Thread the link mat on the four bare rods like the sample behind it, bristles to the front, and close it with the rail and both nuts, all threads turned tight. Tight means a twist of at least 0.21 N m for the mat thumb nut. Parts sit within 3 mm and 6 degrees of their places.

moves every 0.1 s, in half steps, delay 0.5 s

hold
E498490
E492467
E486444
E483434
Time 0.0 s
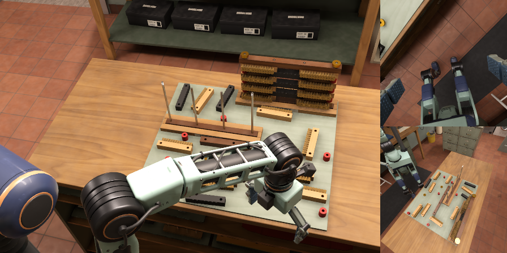C549 R530746378500600500567500426138e452655340

E487447
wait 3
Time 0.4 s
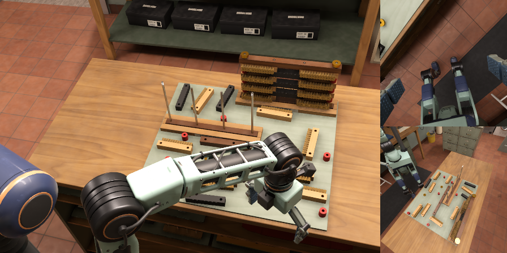C549 R530746378500600500567500426138e452655340

hold
hold
hold
hold
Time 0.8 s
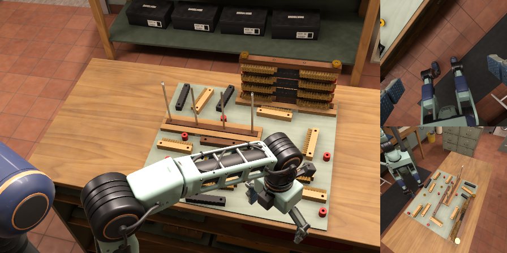C549 R530746378500600500567500426138e452655340

R500494500e500494500
R500478500e500478500
R500462500e500464500
R500454500e499458498
R500454500e500458500
R500462500e501458502
R500478500e501470502
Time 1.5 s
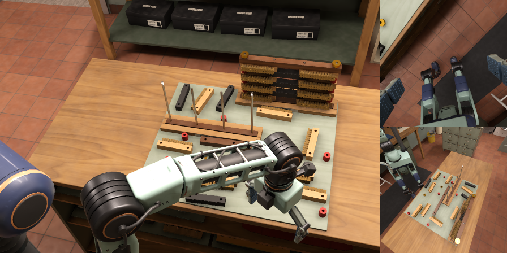C549 R530744378500600500567500426138e452653340

R500494500
hold
hold
hold
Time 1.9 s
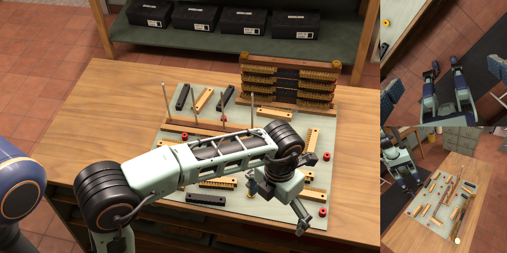C549 R530734378500600500567500426138e452644340

hold
B502501503
B507503513
B513507526
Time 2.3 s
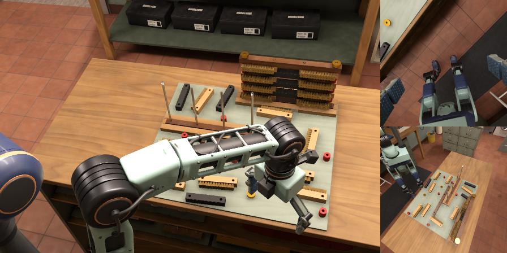C549 R530733378500600500567500426138e452642340

B520512540
B526516552
B531518562
B534520568
B537521573
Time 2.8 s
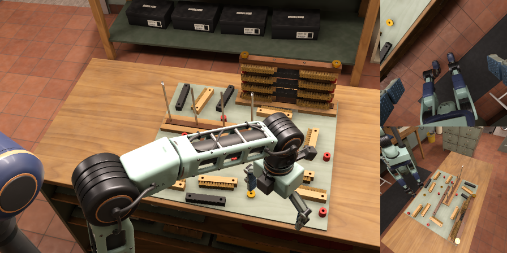C549 R529733384500600500569500428138e453642344

B537522574
B535522572
B533520567
B531518562
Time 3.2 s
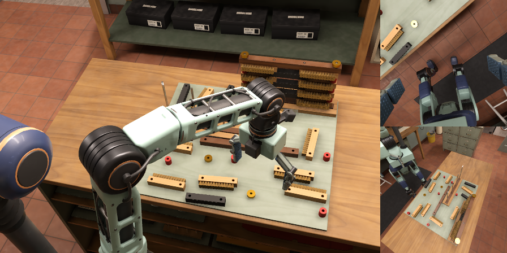C549 R521733415500600500581500442138e453642361

B526515552
B521512542
B514508529
B507504514
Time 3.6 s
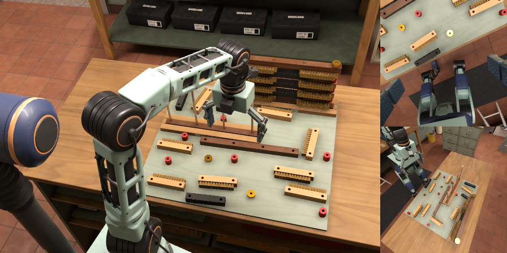C549 R504733449500600500592500461138e450642383

hold
hold
hold
hold
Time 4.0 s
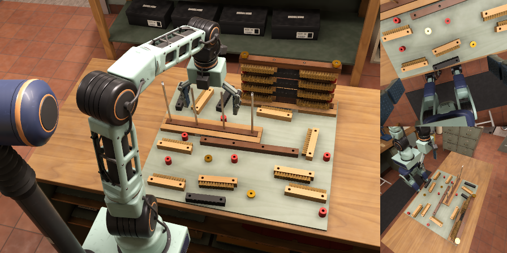C549 R490733468501600500596499473138e445642394

hold
E497501
E479503
E449507
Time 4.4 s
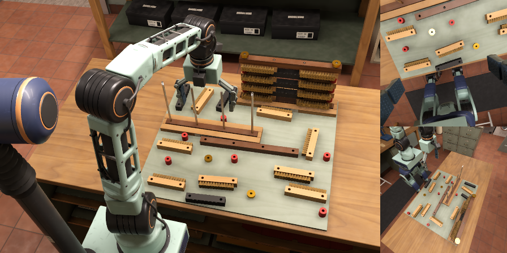C549 R490733468500600500597500474138e445642395

E416510
E392513
E384514
E396513
E425509
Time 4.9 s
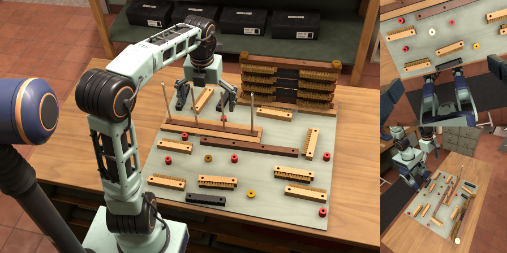C549 R489733468500600500597500474138e445642395

hold
hold
hold
hold
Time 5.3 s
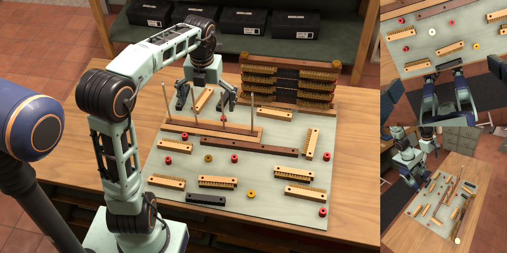C549 R489733468500600500597500474138e445642395

hold
hold
hold
R500516497500492500500
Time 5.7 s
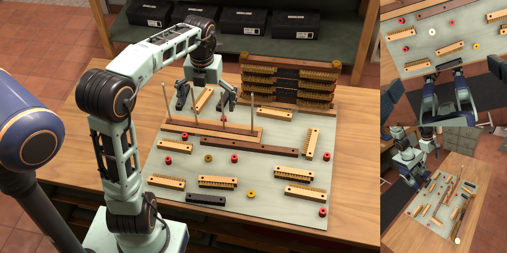C549 R489733468500600500597500474138e445642395

R502536493500482500500
R503562489500464500500
R504584485500446500460
R504592482500438500460
R504592482500432500460
R504586485500430500460
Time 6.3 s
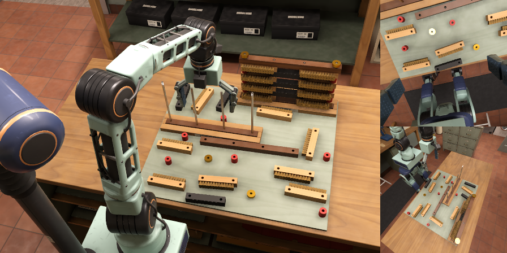C549 R490737468500600500598500480138e445642395

R504582485500430500460
R504580485500430500460
R503582483501428499470
R504586485503430500500
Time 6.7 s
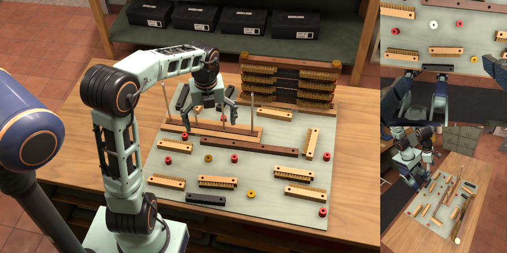C549 R491756464500600500597500526114e447643401

R506588483500432500500
R506590483500434500500
R504588482500440500500
R504570485500456500500
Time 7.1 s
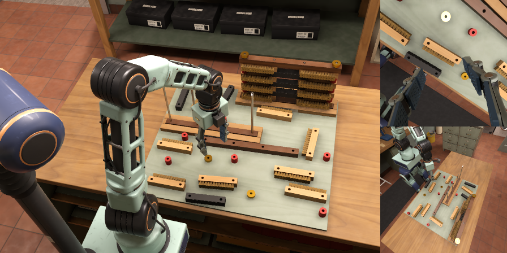C549 R491775461500600500570500571056e451646409

R503544492501474499500
R500520497501490499500
hold
hold
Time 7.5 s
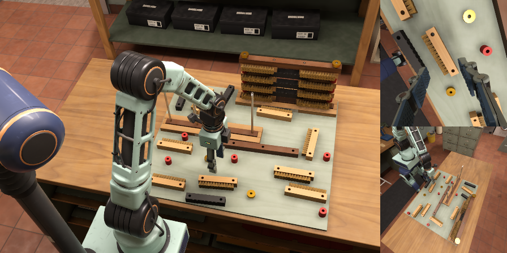C549 R492795457500600499528501596055e460652419

hold
hold
R499520499
R499542499500498500500
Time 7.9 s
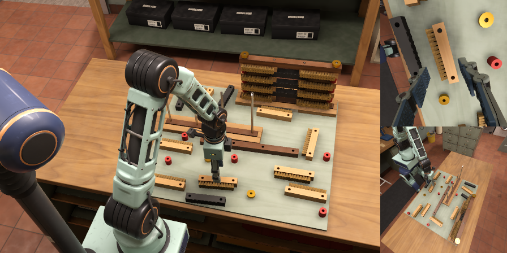C549 R493801456500600500516500599055e463655422

R500558500
R501562501
R500550500
R500530500
R500512500
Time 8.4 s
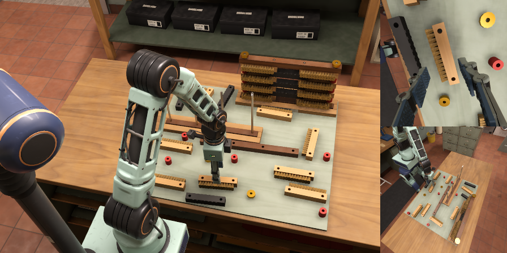C549 R493807456500600500516500599055e466657425

hold
hold
R499500499
hold
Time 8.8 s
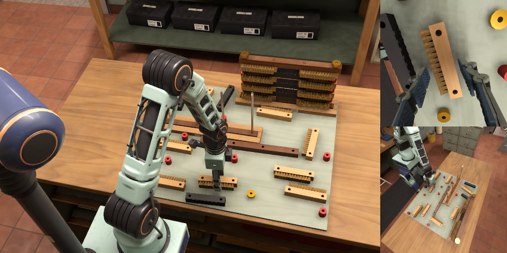C549 R493816456500600500516500599055e471664432

R500500500500500500460
R500500500500500500460
R500500500500500500460
R500500500500500500460
R500500500500500500490
R500500500500500500490
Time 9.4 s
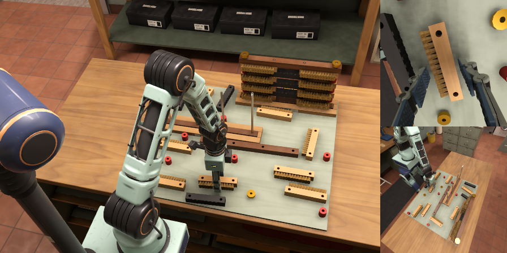C549 R492816456500600500516500599054e471664432

R501492501500500500490
R503476503
R505452514e472474480
R514428534e461468474
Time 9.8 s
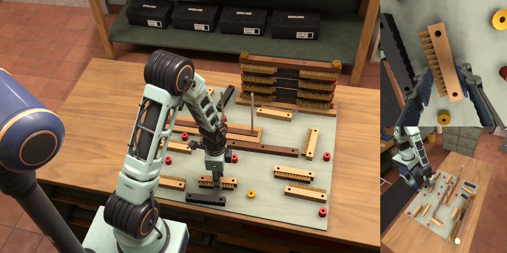C549 R492816456500600500516500599039e471664432

R519414554500502500500
R525410563500504500500
R527412565500504500500
R529412570500504500500
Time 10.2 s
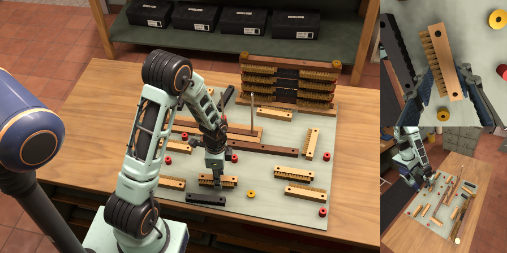C549 R493811457500600500516500599039e468661429

R527412571500504500500
R527412571500504500500
R529412570500506500500
R527414568
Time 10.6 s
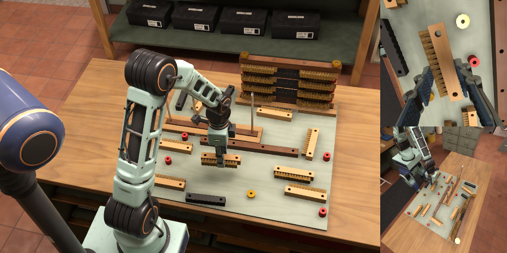C549 R498792469500600500518500598039e462655424

R526418567501504501500
R527418565
R523430555501502499500
R515454538501502499500
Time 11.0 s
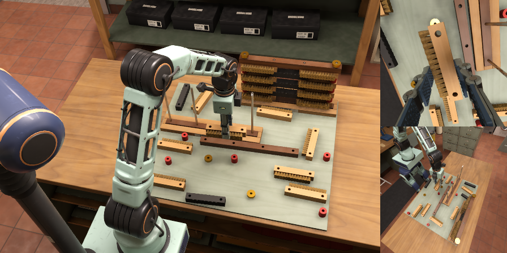C549 R505772485500600499521501598039e461655424

R507476521
hold
hold
hold
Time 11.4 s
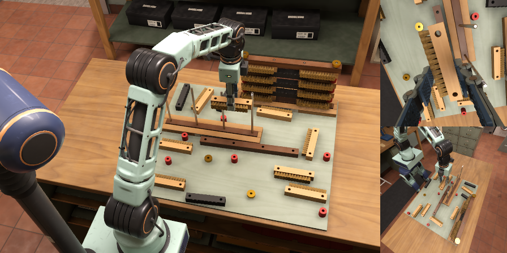C549 R510754498500600500523501597039e463659429

hold
R504500513497502500500
R507500524494504500500
R509504533e505530537
